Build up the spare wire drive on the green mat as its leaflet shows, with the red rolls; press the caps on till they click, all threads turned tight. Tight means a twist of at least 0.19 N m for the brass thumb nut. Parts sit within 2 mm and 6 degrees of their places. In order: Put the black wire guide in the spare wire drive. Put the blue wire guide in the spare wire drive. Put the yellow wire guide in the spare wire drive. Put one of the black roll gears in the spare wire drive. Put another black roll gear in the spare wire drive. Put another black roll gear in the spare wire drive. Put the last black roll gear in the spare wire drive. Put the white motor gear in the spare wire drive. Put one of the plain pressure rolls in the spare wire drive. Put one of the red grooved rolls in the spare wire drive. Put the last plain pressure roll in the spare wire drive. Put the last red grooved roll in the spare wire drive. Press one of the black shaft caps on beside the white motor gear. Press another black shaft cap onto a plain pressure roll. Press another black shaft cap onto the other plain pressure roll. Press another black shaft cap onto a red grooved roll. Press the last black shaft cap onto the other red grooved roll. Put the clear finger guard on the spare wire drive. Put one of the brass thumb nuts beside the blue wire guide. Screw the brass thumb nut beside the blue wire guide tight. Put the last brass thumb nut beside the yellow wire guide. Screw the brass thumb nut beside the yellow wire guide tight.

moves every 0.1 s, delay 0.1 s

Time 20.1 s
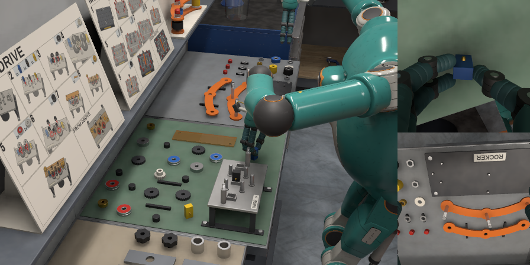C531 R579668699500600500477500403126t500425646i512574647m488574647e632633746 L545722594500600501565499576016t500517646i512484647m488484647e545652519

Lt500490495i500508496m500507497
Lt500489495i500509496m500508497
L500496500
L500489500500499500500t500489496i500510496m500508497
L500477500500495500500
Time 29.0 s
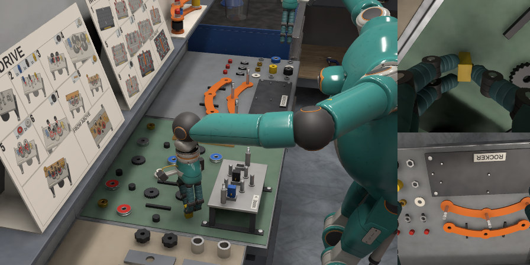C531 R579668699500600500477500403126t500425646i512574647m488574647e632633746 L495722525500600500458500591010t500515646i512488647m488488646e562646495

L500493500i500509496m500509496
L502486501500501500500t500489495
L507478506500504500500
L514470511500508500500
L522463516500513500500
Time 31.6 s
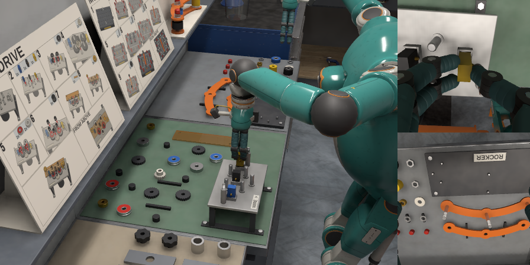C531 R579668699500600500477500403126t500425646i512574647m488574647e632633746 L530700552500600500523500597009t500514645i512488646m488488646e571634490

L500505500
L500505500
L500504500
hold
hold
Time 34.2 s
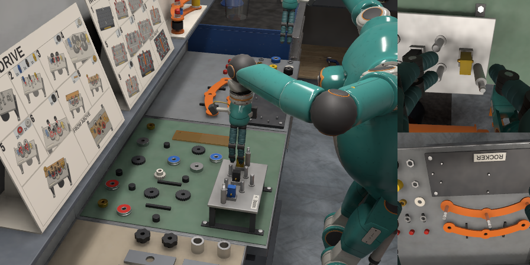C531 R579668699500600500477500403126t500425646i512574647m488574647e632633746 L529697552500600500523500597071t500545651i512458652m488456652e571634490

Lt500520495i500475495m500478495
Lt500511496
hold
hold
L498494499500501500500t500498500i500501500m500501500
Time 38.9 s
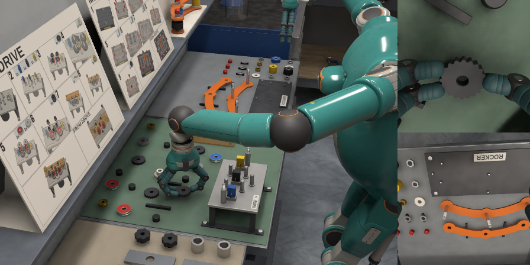C531 R579668699500600500477500403126t500425646i512574647m488574647e632633746 L492728547500600500598500521034t500526629i512475630m488475630e552654505

L520458499t500495498i500505499
L529456498e518473481
L534458498500501500500e520474481
L537466498e522479481
L539477498e523484482
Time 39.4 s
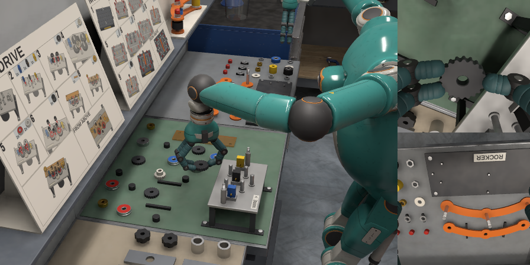C531 R579668699500600500477500403126t500425646i512574647m488574647e632633746 L505705546499600500598501520033t500526629i512475630m488475630e561642497

L537488499e521488485
L533497499500500499500
L525504499
L514506499
L505506500
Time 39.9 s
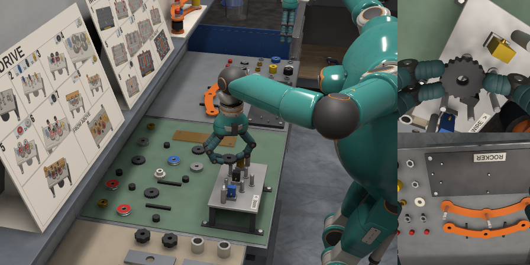C531 R579668699500600500477500403126t500425646i512574647m488574647e632633746 L523702545500600500598500520033t500526629i512475630m488475630e572635489

L501503500
hold
hold
L500501500
L500502500
L500504500
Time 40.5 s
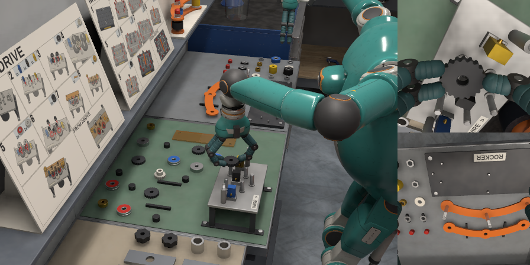C531 R579668699500600500477500403126t500425646i512574647m488574647e632633746 L523703545500600501598500520033t500526629i512475630m488475630e572636488

L500505500
L500506500
L500505500
L500505500
L500505500
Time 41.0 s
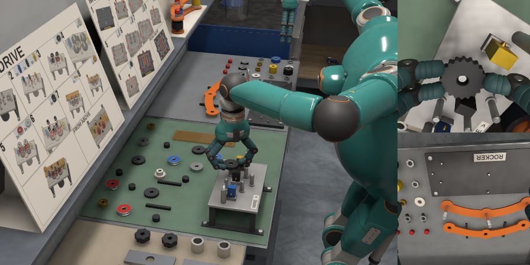C531 R579668699500600500477500403126t500425646i512574647m488574647e632633746 L523706545500600501598500520033t500526629i512475630m488475630e572637488

L500506500
L500506500
L500505500
L500505500
L500505500
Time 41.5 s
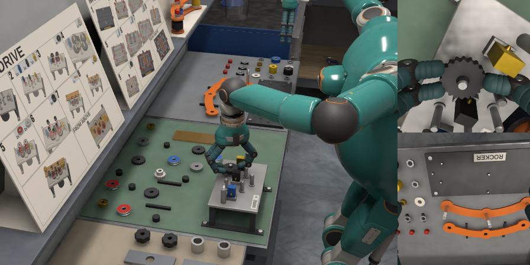C531 R579668699500600500477500403126t500425646i512574647m488574647e632633746 L523709545500600501598500520033t500526629i512475630m488475630e571638488

L500506500
L500505501
L500505500
L500504500
hold
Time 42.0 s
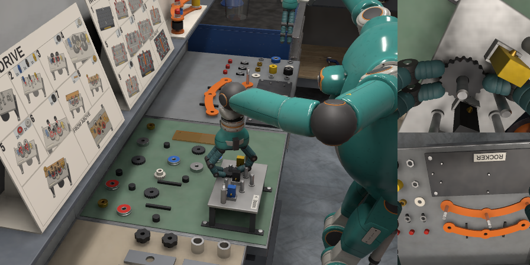C531 R579668699500600500477500403126t500425646i512574647m488574647e632633746 L523712545500600501598500520033t500526629i512475630m488475630e571639488

hold
Lt500497499i500504499m500503500
Lt500499500i500501500m500501500
Lt500501500i500499500m500499500
Lt500502500i500498500m500498500
Lt500503500i500497500m500496500
Lt500504500i500496500m500495500
Lt500505500i500495500m500495500
hold
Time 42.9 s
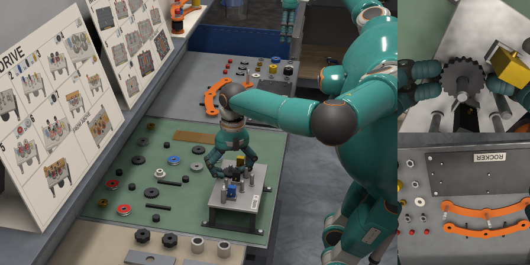C531 R579668699500600500477500403126t500425646i512574647m488574647e632633746 L523712545500600501598500520042t500530629i512471631m488471630e571639488

hold
hold
L500499500i500499500
L500494500
L500487500
L500477500
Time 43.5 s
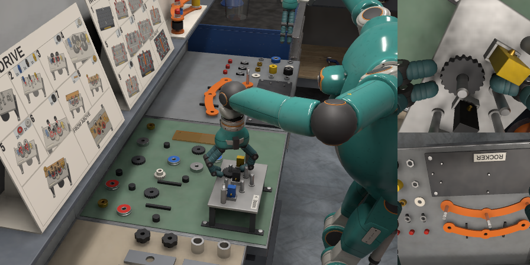C531 R579668699500600500477500403126t500425646i512574647m488574647e632633746 L523711545500600501598500520048t500533629i512468631m488468630e571639488

L500469501
L499469505
L496475511
L491484522
L487492534e472502523
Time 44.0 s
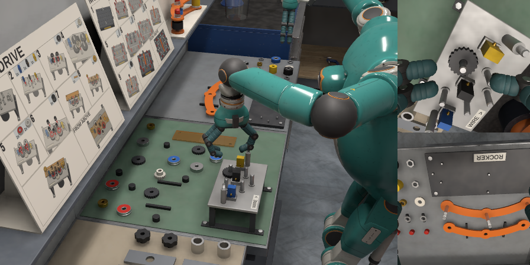C531 R579668699500600500477500403126t500425646i512574647m488574647e632633746 L522696549500600501598500521048t500533629i512468631m488468630e571635489

L483499545
L481504551
L482512552
L482521550
L483529547
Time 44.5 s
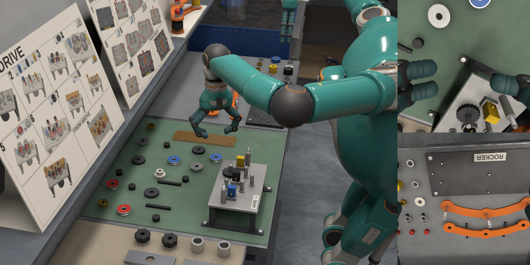C531 R579668699500600500477500403126t500425646i512574647m488574647e632633746 L513699575500600500598500520048t500533629i512468631m488468630e552640507

L484534545
L485537542
L486539539500499500500
L488536533
L490530527501500501500
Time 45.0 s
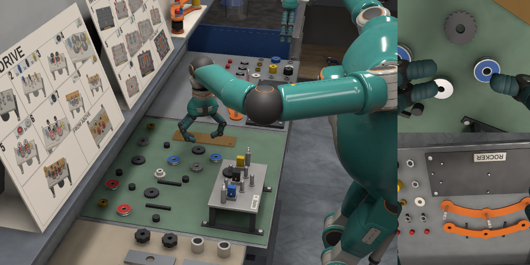C531 R579668699500600500477500403126t500425646i512574647m488574647e632633746 L504718598501600500598499521048t500533629i512468631m488468630e540651530

L493523516
L497516507
L499507502
hold
L500500500
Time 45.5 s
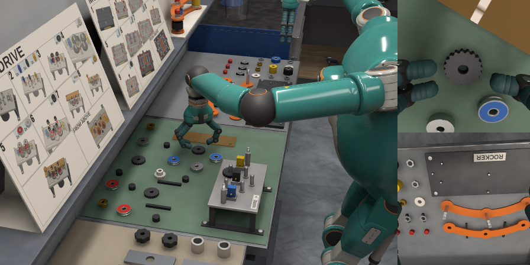C531 R579668699500600500477500403126t500425646i512574647m488574647e632633746 L502727604500600500598500521048t500533629i512468631m488468630e538658539

hold
hold
L500502500
L500505500
L501510500
L501513500
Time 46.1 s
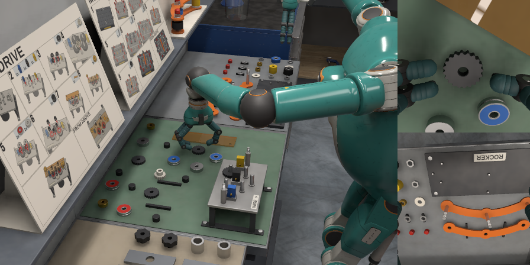C531 R579668699500600500477500403126t500425646i512574647m488574647e632633746 L502728604500600501598500521048t500533629i512468631m488468630e538658539

L500511500
L500507500
hold
hold
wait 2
Lt500492500i500505500m500505500
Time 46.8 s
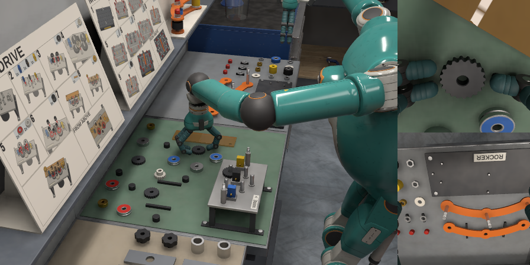C531 R579668699500600500477500403126t500425646i512574647m488574647e632633746 L502732604500600501598500521048t500533629i512468630m488468630e539661540

Lt500490500
Lt500494500
Lt500502500i500505500m500505500
L500501500i500505500
Lt500503500m500499500
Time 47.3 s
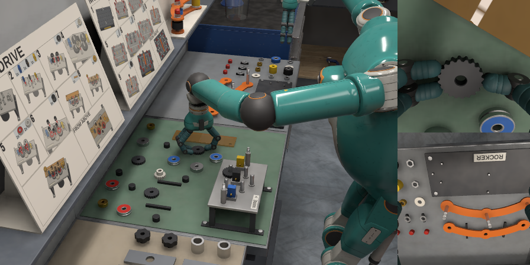C531 R579668699500600500477500403126t500425646i512574647m488574647e632633746 L502732604500600501598500521037t500527629i512473630m488473630e539661540

Li500500501m500500501
Lt500498499i500501500m500501500
Lt500495498i500502499m500503499
Lt500495498i500503499m500504499
Lt500496499
Lt500496499i500504499m500504499
L500497500
L500491500t500496499
